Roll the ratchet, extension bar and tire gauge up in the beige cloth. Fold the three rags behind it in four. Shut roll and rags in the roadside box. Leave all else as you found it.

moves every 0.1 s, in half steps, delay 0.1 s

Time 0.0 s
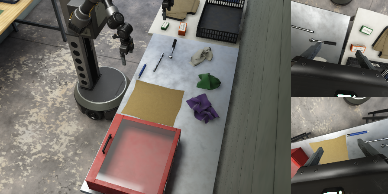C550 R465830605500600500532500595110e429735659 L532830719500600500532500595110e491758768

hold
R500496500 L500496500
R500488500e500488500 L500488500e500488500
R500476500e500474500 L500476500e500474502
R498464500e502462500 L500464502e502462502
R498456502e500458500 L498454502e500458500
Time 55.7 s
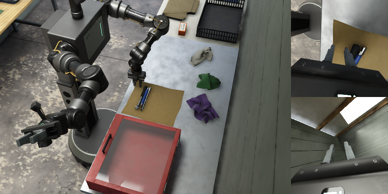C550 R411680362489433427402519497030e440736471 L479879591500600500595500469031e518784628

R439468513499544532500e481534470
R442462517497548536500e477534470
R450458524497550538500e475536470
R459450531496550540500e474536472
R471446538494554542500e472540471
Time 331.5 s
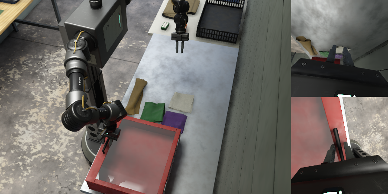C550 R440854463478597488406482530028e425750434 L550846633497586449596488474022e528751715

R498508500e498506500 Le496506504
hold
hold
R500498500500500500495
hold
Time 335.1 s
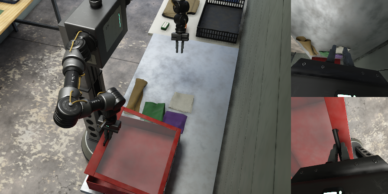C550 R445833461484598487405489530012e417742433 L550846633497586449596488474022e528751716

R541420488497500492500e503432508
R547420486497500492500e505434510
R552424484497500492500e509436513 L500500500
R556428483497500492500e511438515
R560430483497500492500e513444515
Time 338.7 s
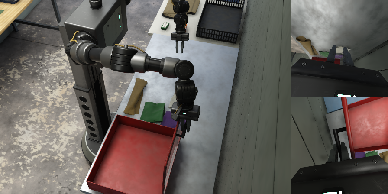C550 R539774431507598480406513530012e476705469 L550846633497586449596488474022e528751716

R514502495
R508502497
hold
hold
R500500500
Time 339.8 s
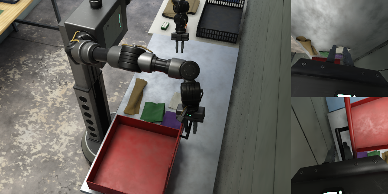C550 R543775430507598480406514530024e483709474 L550846634497586449596488474022e528751716

R504498498
hold
hold
hold
hold
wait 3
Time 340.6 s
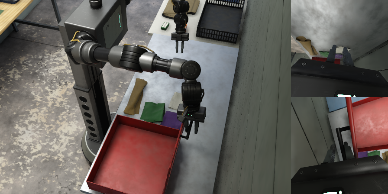C550 R544775430507598479406514530028e484710475 L550846634497586449596488474022e528751716

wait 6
R500480502498498498500
R499458506498494496497
R499434512497494494500
R497422514495498493500
R497422514491498491500e467444505
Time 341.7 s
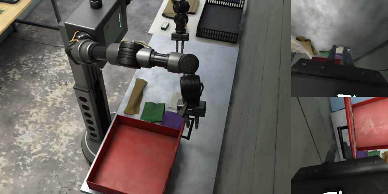C550 R544765431511597478405517527025e481704475 L550846633497586449596488474022e528751716

R497432514491498489500e458446496
R491452511495498490500e453456484
R483470509497498492503
R468484517499494494500
R449492528500492496507
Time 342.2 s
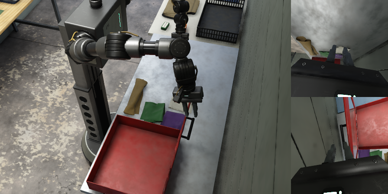C550 R542751434520594472406527523025e471692473 L550846634497586449596488474022e528751716

R432500540504488498500
R423508549506486501503
R434516546508486503500
R448526540507486507503
R456546544507482511500e470508477
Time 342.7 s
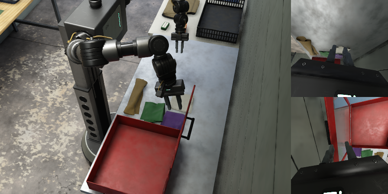C550 R525753445523595478405527514038e450688461 L549845634497586449596488474022e528751716

R457560554507478513500e476512478
R463564559509474513500e488518481
R469564559509470513505
R470570564509470513500
R476574568509470513500
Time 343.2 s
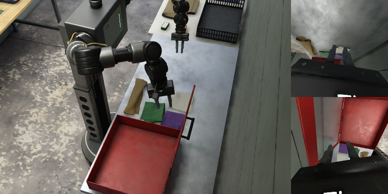C550 R515769460517598488402516493043e444692455 L550846634497586449596488474022e528751716

R478580570507470513500
R482582573507470511504
R484578571505470508500e536526501
R486572567503468508500
R486572569501466506500
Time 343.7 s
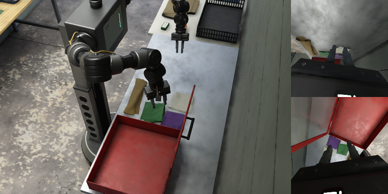C550 R511789478509600497406507467047e451699454 L550846633497586449596488474022e528751716

R490576573500468504503
R491578576500470504500
R493578576502470504500
R493580576502470504500e571538538
R493580576502472504504e573544543
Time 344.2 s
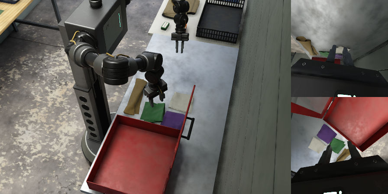C550 R508810498505600499419503441050e467709458 L550846634497586449596488474022e528751716

R493580576500472504500e572552545
R495580576500470504500e572560550
R498580572500468504500e567560556
R498580570502468504500e561564558
R498582568500472504500
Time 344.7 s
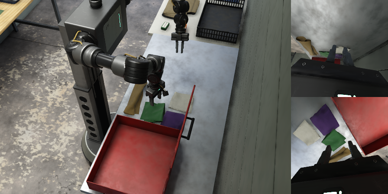C550 R507831518501600499439500421054e487722472 L550846634497586449596488474022e528751716

R500582568498474502500
R500584566496476502500e545594564
R502584566494478501500
R502588566494476501500
R502586564496476502500
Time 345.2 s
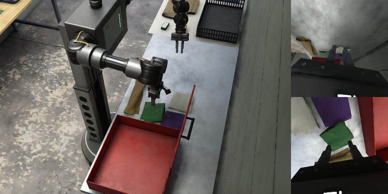C550 R508854535498600496458495409054e500744489 L550846633497586449596488474022e528752716

R503580558496476502500e512588565
R505574553496476500500e505582559
R505558539496482500500
R504540526498488500500
R501520512
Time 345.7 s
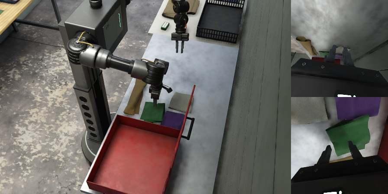C550 R509873549497600492477491403054e504764507 L550846634497586449596488474022e528751716

R500506504500498498500
R500500500
hold
R500500500
R500508502
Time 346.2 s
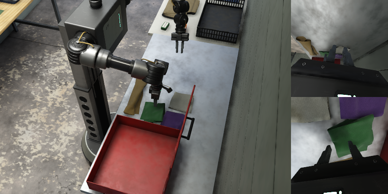C550 R509874550498600492479491403054e504766509 L550846633497586449596488474022e528751716

R500516502502500500500e494522497
R500526504e490530495
R502532504504500500500e492528499
R502534504504500498500e492526499
R502530502e489532493
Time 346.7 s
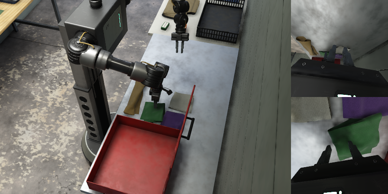C550 R509881551498600494479493403054e503771509 L550846634497586449596488474022e528751716

R500522502502500498500e487532491
R498516500502500500494e489524491
R498508496500500500500e494512495
R499502494498500500494
R499500494498500500495
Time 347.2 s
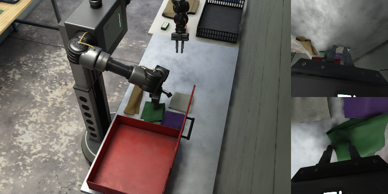C550 R509885551499600495479494402048e500778508 L550846633497586449596488474022e528751716

R499500494498500500500
R499500494498500502495
R499500494498500502500
R499500494498500500494
R499500492496500500500
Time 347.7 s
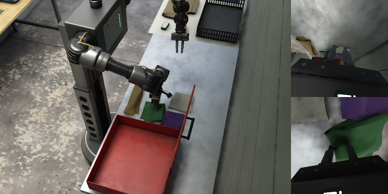C550 R509885549498600493479492403032e500777508 L550846634497586449596488474022e528751716

R499500492496500500495
R499500494
R497500494498500502494
R497500494
R499500494498500500495
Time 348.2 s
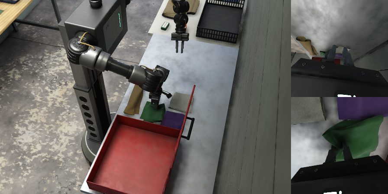C550 R509885548497599490479490403021e500777508 L550846634497586449596488474022e528751716

R499500492498500500500
R499500494498500500494
R499500494498500500500
R499500494498500502497
R499500494498500502500
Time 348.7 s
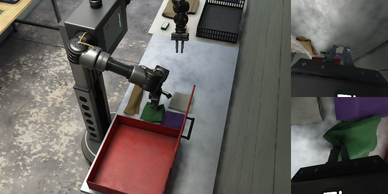C550 R508885546498599488479488403008e500777508 L550846634497586449596488474022e528751716

R499500494498500500497
R499500492496500500500
hold
hold
R500502500500500500497
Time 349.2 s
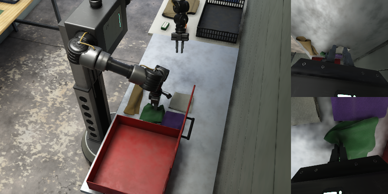C550 R508884545497599486479486403004e501777509 L550846634497586449596488474022e528751716

hold
R498498498
R498486498502500500504
R498470496
R497452494502500500500
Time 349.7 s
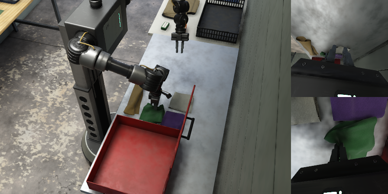C550 R508883544497599487479486403004e501776508 L550846634497586449596488474022e528751716

R493440491504500500500
R491434487504500498500
R489436487504500498500
R487436485504500500500
R489436485506500501500
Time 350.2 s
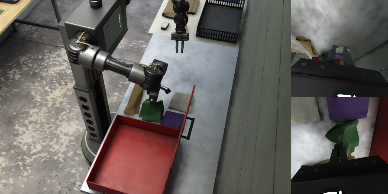C550 R506867542498599490479490403004e501765499 L550846634497586449596488474022e528751716

R489436485506500501500e495446461
R489436485508500499500
R489440487508500499500
R491444491508500499500
R495456493506500501500
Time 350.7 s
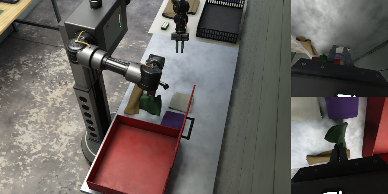C550 R503850538500600497479497402004e499752489 L550846634497586449596488474022e528751716

R496470496506500501500
R498486498
hold
hold
hold
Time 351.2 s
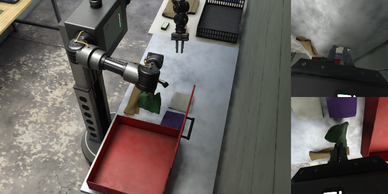C550 R502845537500600500479500402004e497747484 L550846634497586449596488474022e528751716

hold
hold
hold
hold
hold
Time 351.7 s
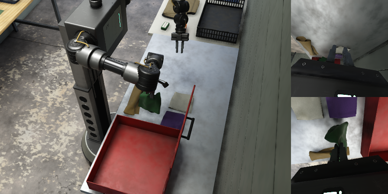C550 R502845537500600500479500402004e497748484 L550846634497586449596488474022e528751716

hold
hold
hold
hold
hold
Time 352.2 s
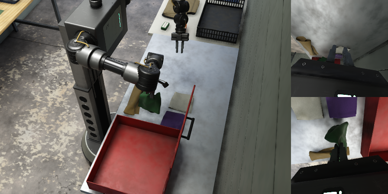C550 R502845537500600500479500402004e497748484 L550846634497586449596488474022e528751716

hold
R502494498501496494500 L497494492498500502500
R506488497501490490500 L496488482496502504503
R508482495499484484500 L494482471494502503500
R510480495500480482500 L493478465492502503500
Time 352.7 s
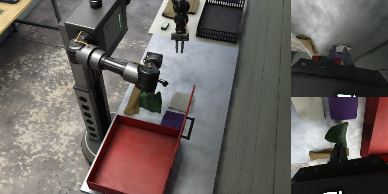C550 R503843537504600500484501401004e497747483 L549844631495585447596489474022e529751715

R513478493500480480500 L491474463490502505500
R514480495500480480500 L491476465491502507500
R514480495500478480500 L491476465492502505500
R516482495500478480500 L491476463492502505500
R516482495502480478500 L491474463490502505503
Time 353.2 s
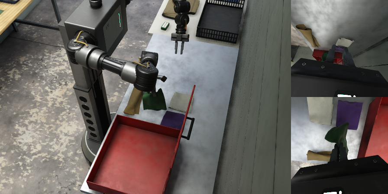C550 R507838536522597502503501400004e496743480 L547838622491580441596491473025e531751713

R516484495502480478500e488496477 L493476463490502505500
R516486497502478480500 L493476463492504505500
R514488497502478482500 L493476465492504505500e513494485
R514490499506480482500 L491474465492502505500
R514490499510480481500 L491476465492502505503
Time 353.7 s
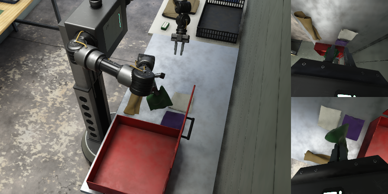C550 R511834535538592509522500402004e491743474 L545831612485574435596494471028e533751710

R514490501512478481500 L491476463492502505500
R512490499510478481500 L491476465492502505500
R514490499510478481500 L491476465492502505500
R514490501510478481500 L493476467490502505500
R516490501510480481500 L493476467489502507500
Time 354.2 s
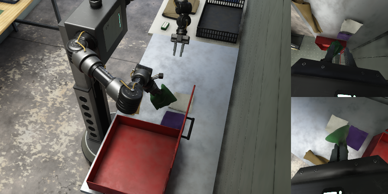C550 R515832535550583525541503409004e477753458 L543825603480568430595496470031e536751706

R516490501512480481500 L491476465491502507503
R514490501512478481500 L491474463492502505500
R514490499510478481500 L491474463492502505504
R514492499510480483500 L493476467492502505500
R514494501509482485500 L494480471492502505500e512498483
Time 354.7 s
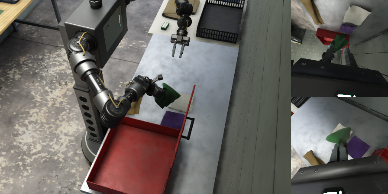C550 R519829535557571541557502418004e459765447 L541818594475561425595499468035e539751702

R512494501507486487500 L496486480494502503500
R508496501505490490500 L497490486496502502500
R502498500503494494500 L497494492
hold
hold
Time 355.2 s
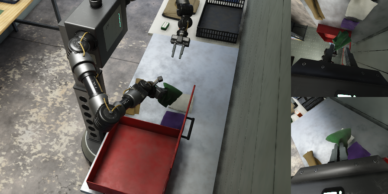C550 R521828535558564550565500424004e452769445 L540816589473558423594500467035e541751700

hold
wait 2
R500500502
R500502502
hold
hold
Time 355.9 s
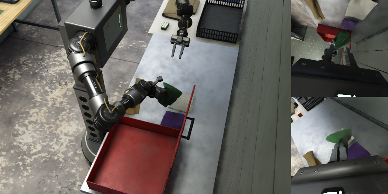C550 R521828535558564550565500424004e452769445 L540816589473558423594500467035e541751700

hold
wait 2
R498500502500492500500 L497502492502504498503
R498500504500486500500 L494504481502508498505
R498500504500480500500 L491506469504514496500
R498502504500476500500 L487508463508516495503
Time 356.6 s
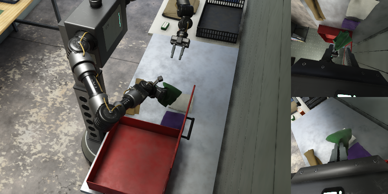C550 R521828536555564554570500429004e452769445 L539816587471559425593499463040e542751697

R496504504500472500500 L485506461508518495500
R496504504500472500500 L485508461508518495503
R493502505500472500500e516484503 L485508463508518495500
R493502507500472502500 L485508463507518495503e526488436
R495502506500472500500 L487508463507518495500e524486434
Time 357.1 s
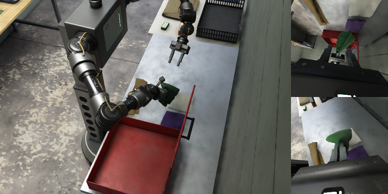C550 R520829537540564565585500448004e454766445 L535818577462566435586498448049e549749682

R495502506500472500500 L487506463508518495503e522484432
R496502504500472500500 L487506463508518495500
R494502503500472500500 L485508463508518495500
R494502503500472500500 L485508463508518495500
R495502506500474500500 L487508465507516495505
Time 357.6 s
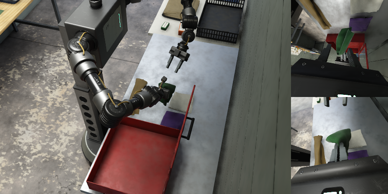C550 R518830538522564573596500471004e459763447 L531820567455572447576499434052e554746664

R496504504500476502500 L487506465507516495500
R496504504500476500500 L489506469507516495500
R496502504500480500500 L492504475506512497500
R496500502500488500500 L493504483504508498500
hold
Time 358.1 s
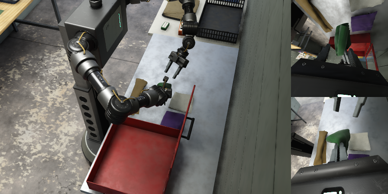C550 R518831539507564577600500491004e465761450 L528822559452576457566500425057e555744648

R498500500500498500500 L498500498
hold
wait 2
R500500500
hold
hold
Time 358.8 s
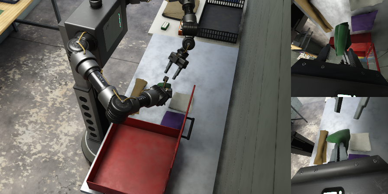C550 R517831539506564577600500492004e466761451 L528822558451576458565500424057e555743646

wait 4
L492506495
L485512491500500500503
L477520484
L474526480
L472530479
